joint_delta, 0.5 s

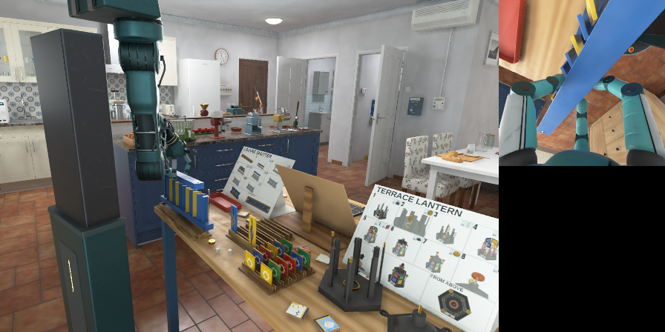R joints -50 2 121 -35 -96 -126, 345 219 216, 5 8 -100, -97 25 -3, 44, tips 0 -38 153, 23 14 150, -22 13 152. Torso joints 837. Base. Camera -419 -825 589, 75 62 -25, 64 -77 2

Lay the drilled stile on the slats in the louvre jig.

R503483507504525512485t500515496i501492499m504490497 B500500500
